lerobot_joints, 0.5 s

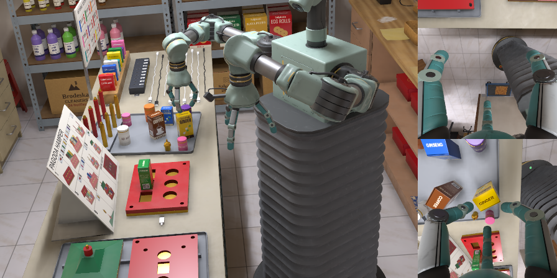R joints 88 91 -82 128 -125 116 70, 308 -441 148, 1 1 -100, -31 95 1, 57, tips 0 -37 147, 31 18 146, -32 18 147. L joints 115 37 -84 107 -112 130 -63, 421 161 329, 0 0 -100, 0 -100 0, 142, tips 0 82 147, 71 -41 147, -71 -41 147. Torso joints 373. Base. Camera 1207 1390 1124, -42 -77 -49, -85 52 -8
{"right_j1.pos": 88.1, "right_j2.pos": 91.1, "right_j3.pos": -81.9, "right_j4.pos": 127.5, "right_j5.pos": -124.6, "right_j6.pos": 115.6, "right_j7.pos": 69.8, "right_grip.pos": 40, "right_thumb_x.pos": 0.0, "right_thumb_y.pos": -37.1, "right_thumb_z.pos": 147.0, "right_index_x.pos": 31.3, "right_index_y.pos": 18.5, "right_index_z.pos": 146.3, "right_middle_x.pos": -31.7, "right_middle_y.pos": 18.1, "right_middle_z.pos": 146.7, "left_j1.pos": 114.6, "left_j2.pos": 37.1, "left_j3.pos": -83.7, "left_j4.pos": 107.3, "left_j5.pos": -111.6, "left_j6.pos": 130.2, "left_j7.pos": -62.7, "left_grip.pos": 100, "left_thumb_x.pos": 0.0, "left_thumb_y.pos": 82.0, "left_thumb_z.pos": 146.6, "left_index_x.pos": 71.1, "left_index_y.pos": -41.0, "left_index_z.pos": 146.5, "left_middle_x.pos": -71.1, "left_middle_y.pos": -41.0, "left_middle_z.pos": 146.5, "t1.pos": 373.2, "forward.pos": 0.0, "left.pos": 0.0, "turn_left.pos": 0.0}

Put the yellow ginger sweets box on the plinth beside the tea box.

{"right_j1.pos": 85.7, "right_j2.pos": 94.1, "right_j3.pos": -83.9, "right_j4.pos": 128.2, "right_j5.pos": -124.7, "right_j6.pos": 111.0, "right_j7.pos": 70.3, "right_grip.pos": 40, "right_thumb_x.pos": 0.0, "right_thumb_y.pos": -37.1, "right_thumb_z.pos": 147.0, "right_index_x.pos": 31.4, "right_index_y.pos": 18.7, "right_index_z.pos": 146.3, "right_middle_x.pos": -31.6, "right_middle_y.pos": 18.1, "right_middle_z.pos": 146.8, "left_j1.pos": 114.5, "left_j2.pos": 37.1, "left_j3.pos": -83.7, "left_j4.pos": 107.2, "left_j5.pos": -111.6, "left_j6.pos": 130.2, "left_j7.pos": -62.7, "left_grip.pos": 100, "left_thumb_x.pos": 0.0, "left_thumb_y.pos": 82.0, "left_thumb_z.pos": 146.6, "left_index_x.pos": 71.1, "left_index_y.pos": -41.0, "left_index_z.pos": 146.5, "left_middle_x.pos": -71.1, "left_middle_y.pos": -41.0, "left_middle_z.pos": 146.5, "t1.pos": 373.2, "forward.pos": 0.0, "left.pos": 0.0, "turn_left.pos": 0.0}
